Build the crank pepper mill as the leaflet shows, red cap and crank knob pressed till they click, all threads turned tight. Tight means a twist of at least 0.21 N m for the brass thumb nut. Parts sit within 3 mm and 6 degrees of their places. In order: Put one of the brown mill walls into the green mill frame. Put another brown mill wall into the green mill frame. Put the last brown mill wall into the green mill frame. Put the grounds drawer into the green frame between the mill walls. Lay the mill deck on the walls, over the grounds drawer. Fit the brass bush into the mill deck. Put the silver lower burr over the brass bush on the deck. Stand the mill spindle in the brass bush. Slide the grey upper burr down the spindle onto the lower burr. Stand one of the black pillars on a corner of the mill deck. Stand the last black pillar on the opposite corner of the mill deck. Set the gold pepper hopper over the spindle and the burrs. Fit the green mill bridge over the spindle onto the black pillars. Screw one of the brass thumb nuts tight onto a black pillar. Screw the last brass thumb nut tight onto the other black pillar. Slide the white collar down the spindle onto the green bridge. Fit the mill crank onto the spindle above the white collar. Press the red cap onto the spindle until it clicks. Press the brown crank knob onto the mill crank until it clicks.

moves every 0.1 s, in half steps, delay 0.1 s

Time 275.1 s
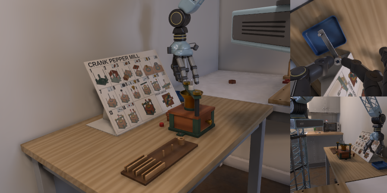C516 R537570550498600501538501408014t500478675i530597676m500515677r470595676e605417504

R520456376496494499500
R517456374496496499500
R514456375
R508458373497502501500
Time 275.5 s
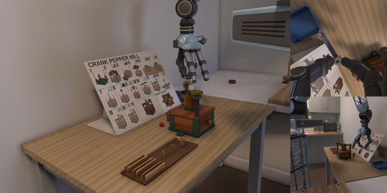C516 R541561524499600500542501409014t500478675i530597676m500515677r470595676e606399493

R503462372497506501500
R498464374496508502500
R490468378496512502500
R485472386498514503500
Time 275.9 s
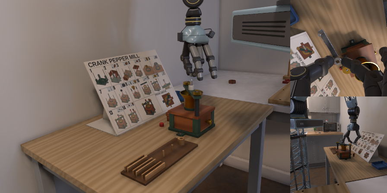C516 R542552497497600500539501408014t500478675i530597676m500515677r470595676e601384479

R483480402498514503500
R484486420498512503500
R487492441497510501500
R487494458497508501500
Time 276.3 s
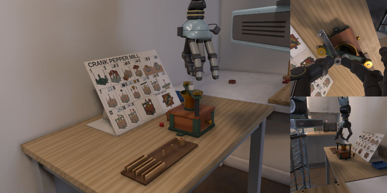C516 R539548476495600499530501404014t500478675i530597676m500515677r470595676e594375467

R492496476
hold
hold
hold
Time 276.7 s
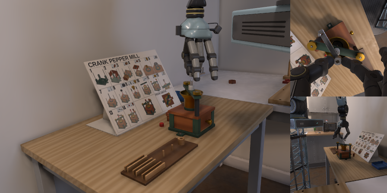C516 R538547470495600499526500403014t500478675i530597676m500515677r470595676e591373464

hold
hold
hold
R499500502
hold
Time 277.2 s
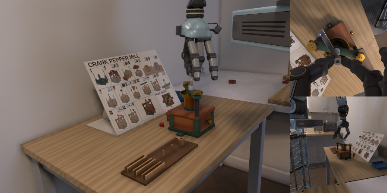C516 R538547470495600498526500403014t500478675i530597676m500515677r470595676e591373464

hold
hold
R500502500501500498500
R496506502503502492500
R494508501504502491500
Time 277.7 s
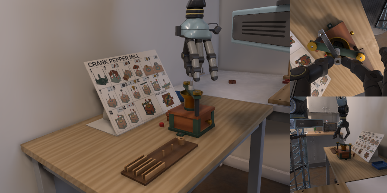C516 R537547470496600499526500403014t500478675i530597676m500515677r470595676e591374464

R496510502
R502510501
R503510499
R501510498
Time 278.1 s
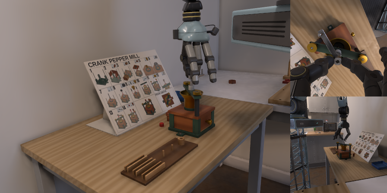C516 R537550471499600500525500403014t500478675i530597676m500515677r470595676e586375464

R498510499
R500510500
R502510501
R502510501
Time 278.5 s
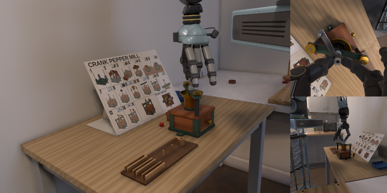C516 R537552470499600500525500403014t500478675i530597676m500515677r470595676e583376465

R500510500
R500510500
R500510500
R500510500
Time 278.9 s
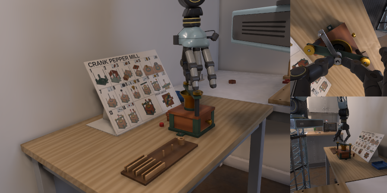C516 R537554471499600500525500403014t500478675i530597676m500515677r470595676e581377466

hold
hold
hold
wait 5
R500500500501486498500
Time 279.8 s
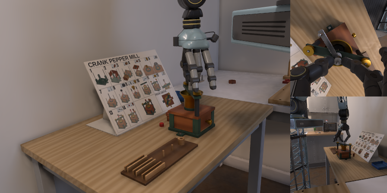C516 R537555471499600500525500403014t500478675i530597676m500515677r470595676e580378466

R501498498502470497500
R501498498502454497500
R502500501501444498500
R502500501501438498500
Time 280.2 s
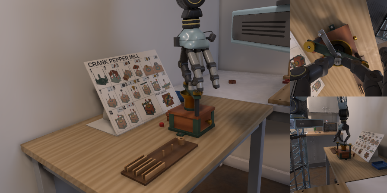C516 R537555470501600501544501410014t500478675i530597676m500515677r470595676e581379467

R502498501500436500500
R500500500500442500500
R502500501500452500500
R502500501500464500500
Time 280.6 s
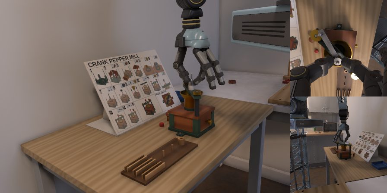C516 R537555471500600502578501438014t500478675i530597676m500515677r470595676e585380471

R502500501498472499500
R502500501493486500500
R501500503488496499500
R501500503490500501500
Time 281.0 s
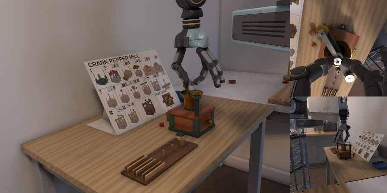C516 R537555471500600500590500456014t500478675i530597676m500515677r470595676e589382475

hold
R500500500
hold
hold
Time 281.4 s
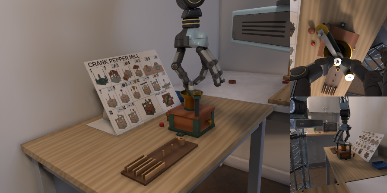C516 R537555471500600496590498456014t500478675i530597676m500515678r470595676e594385479

hold
Rt500506498m500490497
Rt500501500m500499500
R500498500t500499500m500501500
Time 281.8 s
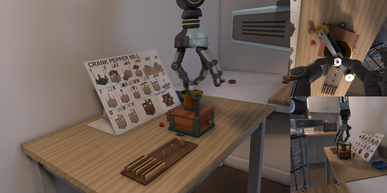C516 R537555471500600495590498456015t500478675i530597676m500516678r470595676e594385478

R500492500t500499500
R500478500500504500500m500500499
R497460501500514500500t500499499m500500499
R481448504500532500500t500495500i500505497m500506500r500505498
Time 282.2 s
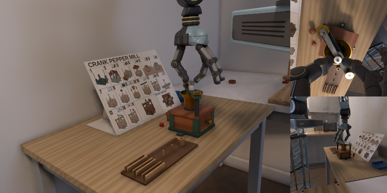C516 R537552471500600495589498454017t500477675i530597676m500517678r470595676e595383477

R462448510501552498500t500491500i500515491m500511500r500517491
R437476518501568498500t500491501i500520487m500511501r500520489
R423508521503580499500t500494500i500519487r500519488
R426534520503582499500t500498500i500514490r500515489
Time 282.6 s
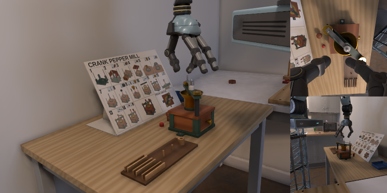C516 R528544474499600496563498422034t500469676i530612667m500527678r470611667e594378471

R436544517502580501500i500509493m500502500r500510492
R451556513502580501500r500507494
R461564512503580499500i500502498
R468572508501582498500e396536479
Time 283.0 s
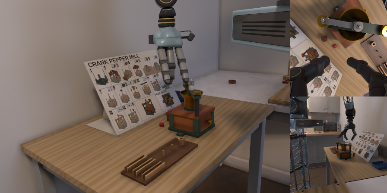C516 R515555477498600498508498400038t500468675i530623658m500529678r470623658e575384471

R474576507501584498500i500501499e394542475
R481580507504584498500e397548477
R488584504504580498500e404556482
R492582502503572499500e415558484
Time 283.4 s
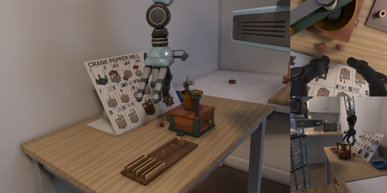C516 R510571479500600499449499414038t500468675i530624657m500529678r470624657e554393468

R496576499501560498500e428556488
R500566500500548500500
R502556501500536500500
R502534501502522501500
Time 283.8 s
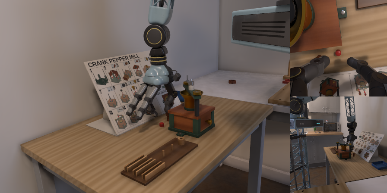C516 R509587479500600499418500443038t500468675i530624657m500529678r470624657e540405466

hold
R501500498
hold
hold
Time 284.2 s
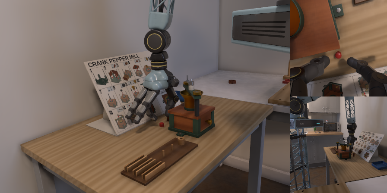C516 R509590479500600500415500448038t500468675i530624657m500529678r470624657e536409466

hold
R501512498t500502501m500497500
R501524498t500504501m500495500
R500532500t500504500m500495500
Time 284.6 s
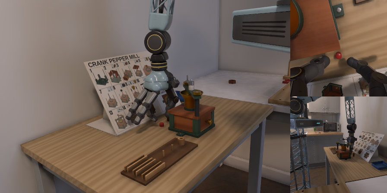C516 R509592479500600500415500448035t500469676i530624657m500527678r470624657e535411467

R500530500t500505500m500495500
R501522498t500506500m500495500
R500514500m500495500
Rt500505500m500495500
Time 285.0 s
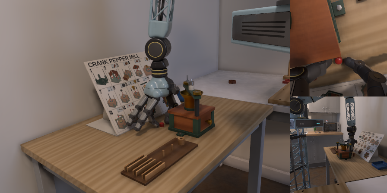C516 R509597479500600500415500448025t500474676i530624657m500522678r470624657e533414467

Rt500505500m500495500
Rt500506500m500495500
Rm500495500
Rt500506500m500495500
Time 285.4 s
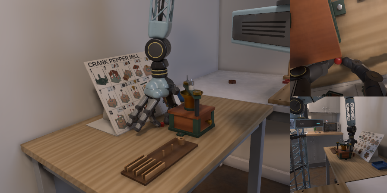C516 R509597479500600500415500448015t500478676i530624657m500516679r470624657e532415467

Rt500502499m500498499
Rt500505498i500498502m500494497r500498502
Rt500507497i500493506m500489495r500493506
Rt500508497m500488495
R498502499t500508497i500492506r500492506
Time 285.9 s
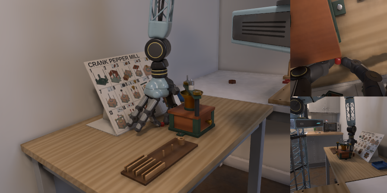C516 R509597479500600500415500448013t500479676i530621660m500515678r470621660e532415467

R498500499i500492506r500492506
Ri500492506r500492506
R501494498i500492505r500492505
R503480499t500505498i500492505m500493497r500492505
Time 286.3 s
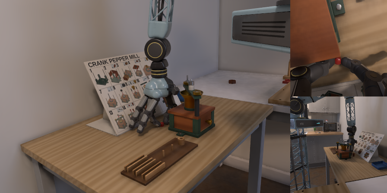C516 R509597479500600500415500448012t500479676i530612667m500515678r470612667e532415467

R503460499500496500500t500503499i500493504m500496499r500493505
R503438499500490500500i500495503r500494503
R504422498500486500500i500498501r500498501
R508410498500484500500t500504499i500501500m500494498r500502498
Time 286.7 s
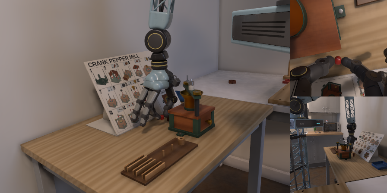C516 R509587479500600500417500444013t500479676i530604672m500516678r470603672e536408466

R512402496498480499500i500500499m500493497r500501499
R521400494498476499500t500505498i500498501m500492497r500498501
R529404493498476499500t500506498i500496502m500491497r500494503
R539408488500476500500t500507497i500494503m500490496r500493504
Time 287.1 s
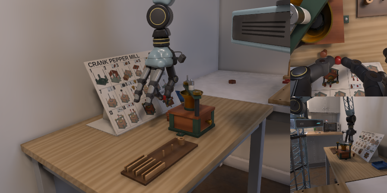C516 R513564478500600500428500430013t500479676i530603672m500515678r470603672e554388462

R549414485501476498500t500508498i500493503m500489496r500494503
R562428479499476497500i500494503r500495502
R569444479498480499500
R569466479498484499500i500498501r500498501
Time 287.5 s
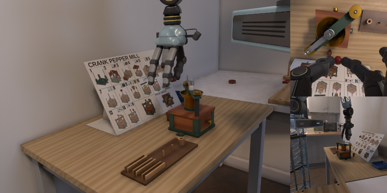C516 R525549474500600501441501419012t500480676i530596676m500515678r470596676e571374455

R561482481498488499500
R547494483498492499500
R533502491498494499500
R519504493t500506497m500490496r500499500
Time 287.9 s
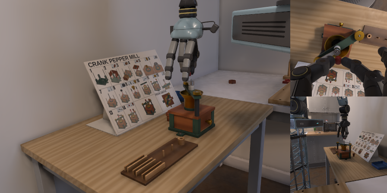C516 R536547470500600500447500415012t500480676i530595676m500515678r470595676e577371453

Rt500504498i500501500m500494498r500501500
Rt500503499i500506497m500495499r500506497
Ri500508496r500509496
Ri500508496m500495498r500508496
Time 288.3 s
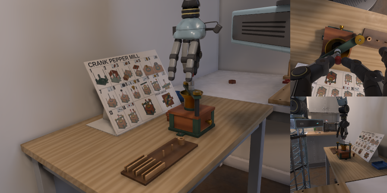C516 R537547470500600500447500415013t500480676i530598675m500516678r470598675e578371453

R498504503497500493500i500507496r500506496
R497508505494500487500e480516516
R498512506493500488500i500503498r500503498e478516514
R501512503e484510509
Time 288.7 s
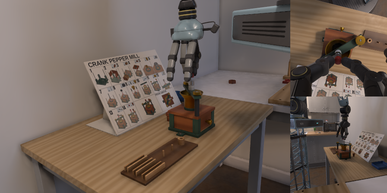C516 R536548471506600497448501415013t500479676i530605671m500516678r470605671e576372455

R501510498e491508506
R501510498e492506504
R500512500e491506503
R500510500e491506503
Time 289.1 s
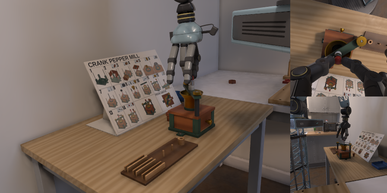C516 R536550471507600496447501415013t500479676i530606670m500516678r470607670e573374457

Re496504502
R500500500t500504498m500494498
Rt500505498i500498501m500493498r500498501
R500500500i500497502r500496502
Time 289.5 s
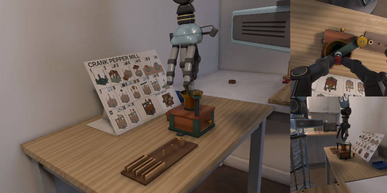C516 R536551471507600496447501415013t500479676i530606670m500516678r470607670e573375457

Ri500496502r500496503
hold
hold
Rt500503499m500495498
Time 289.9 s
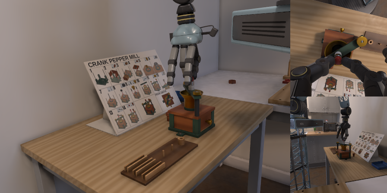C516 R536551471507600496447501415013t500480676i530602672m500516678r470603673e573375457

R500502500t500506498i500503499m500490496r500502499
R500506500t500510496i500501500m500484493r500500499
R500508500503500499500t500512495i500497502m500481492r500498501
R502512501t500515494i500494503m500478490r500496502
R500514500t500517493i500493503m500474488r500494503
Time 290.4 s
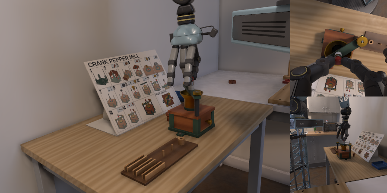C516 R536552471507600497447501415012t500480675i530603672m500515677r470603672e572375457

R502516501t500519492m500470486
R502518501t500522491i500496502m500467483r500496502
R502518501t500524489m500463480r500497501
Rt500525488m500462478
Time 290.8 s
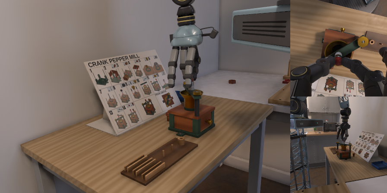C516 R536552471507600498448502415011t500481675i530596675m500515677r470597675e570375457

Rm500462479
hold
R500516500
hold
Rt500519492m500470486
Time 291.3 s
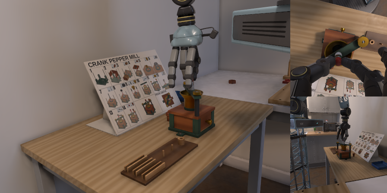C516 R536552471507600498448502415010t500481674i530595676m500515676r470595676e570376457

R502510501t500507498m500489497
R502506501t500499500m500500501
R503502499
R501494498t500499500m500500499
